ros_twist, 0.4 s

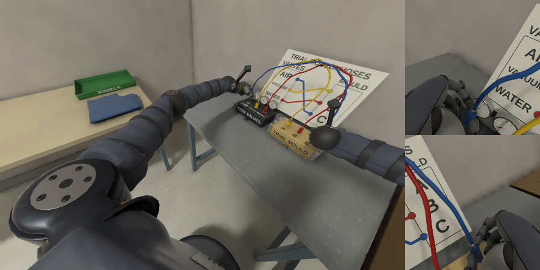R 734 -113 113, 72 34 -60, 43 -90 0, 2, tips 17 35 105, 18 59 107, 7 45 62, -10 44 55, -22 42 50. L 855 221 113, 43 -67 -60, -85 -53 0, 3, tips 18 -34 106, 21 -58 107, 7 -46 62, -10 -43 56, -22 -42 51. Base. Camera 116 47 507, 57 40 -72, 58 -81 0

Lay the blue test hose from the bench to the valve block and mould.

right_twist: {linear: {x: -0.001, y: -0.001, z: -0.022}, angular: {x: 0.00, y: 0.00, z: 0.00}}
right_gripper: {position: 0.000}
right_thumb: {thumb_x: 0.000, thumb_y: 0.000, thumb_z: 0.000}
right_index: {index_x: 0.000, index_y: 0.000, index_z: 0.000}
right_middle: {middle_x: 0.000, middle_y: 0.000, middle_z: 0.000}
right_ring: {ring_x: 0.000, ring_y: 0.000, ring_z: 0.000}
right_little: {little_x: 0.000, little_y: 0.000, little_z: 0.000}
left_twist: {linear: {x: -0.009, y: 0.003, z: -0.028}, angular: {x: 0.00, y: 0.00, z: 0.00}}
left_gripper: {position: 0.000}
left_thumb: {thumb_x: 0.000, thumb_y: 0.000, thumb_z: 0.000}
left_index: {index_x: 0.000, index_y: 0.000, index_z: 0.000}
left_middle: {middle_x: 0.000, middle_y: 0.000, middle_z: 0.000}
left_ring: {ring_x: 0.000, ring_y: 0.000, ring_z: 0.000}
left_little: {little_x: 0.000, little_y: 0.000, little_z: 0.000}
cmd_vel: {linear: {x: 0.000, y: 0.000}, angular: {z: 0.000}}
